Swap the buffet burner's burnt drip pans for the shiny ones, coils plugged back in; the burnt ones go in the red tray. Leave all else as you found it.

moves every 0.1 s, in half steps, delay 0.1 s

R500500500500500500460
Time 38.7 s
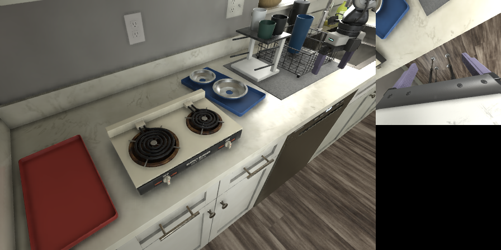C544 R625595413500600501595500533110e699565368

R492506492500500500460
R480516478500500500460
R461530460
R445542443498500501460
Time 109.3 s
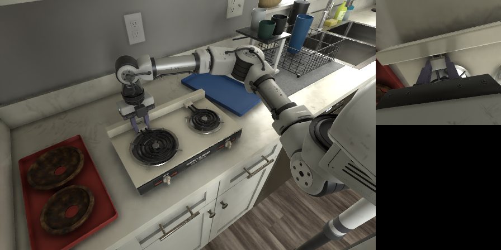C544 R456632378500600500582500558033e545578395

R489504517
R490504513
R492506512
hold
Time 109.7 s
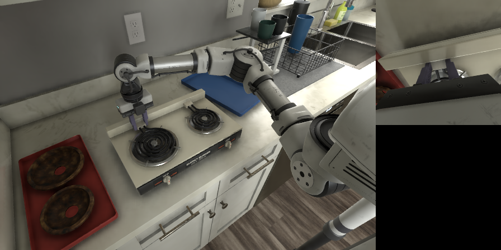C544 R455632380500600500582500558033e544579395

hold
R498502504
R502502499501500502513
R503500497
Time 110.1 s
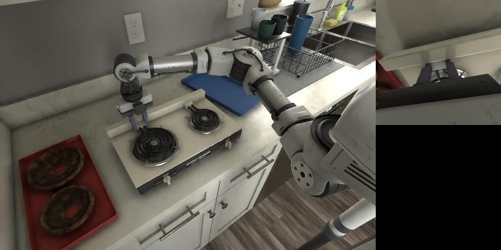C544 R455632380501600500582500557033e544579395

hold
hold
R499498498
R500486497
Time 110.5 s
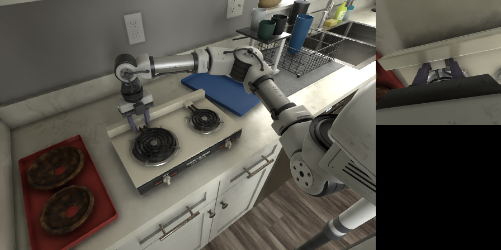C544 R455632380500600500582500557046e545578395

R505470493
R514452480e510466494
R524440464
R536442446
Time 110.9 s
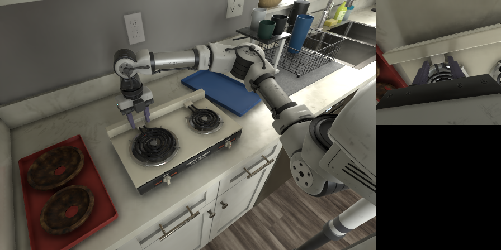C544 R456626378500600500582500557046e546575394

R542454438
R539466441
R533472452
R521482466
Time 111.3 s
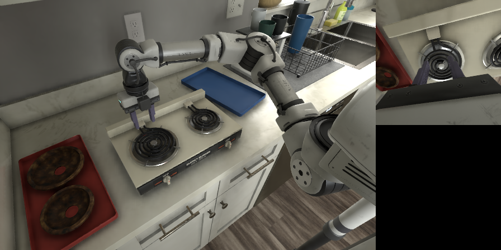C544 R465616365500600501582500557046e551567393

R514488480
hold
hold
R500502500
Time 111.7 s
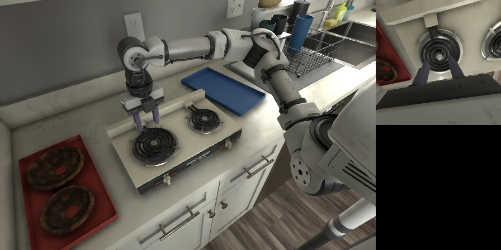C544 R468613361500600500582500557046e552566393

hold
hold
hold
hold
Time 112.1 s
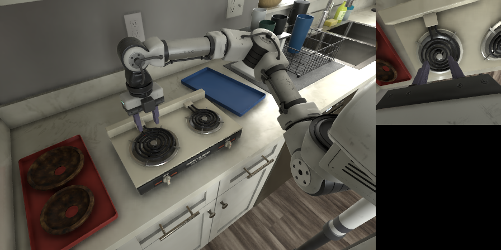C544 R468613361500600500582500557046e552566393

hold
hold
hold
hold
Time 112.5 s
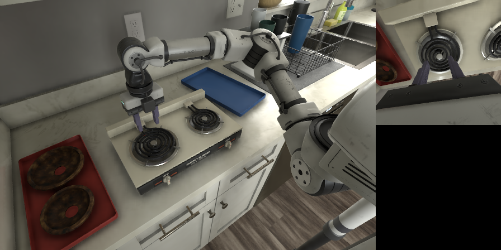C544 R468613361500600500582500557046e552566393

hold
hold
hold
hold
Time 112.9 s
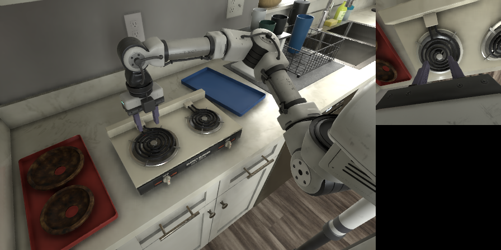C544 R468613361500600500582500557046e552566393

done
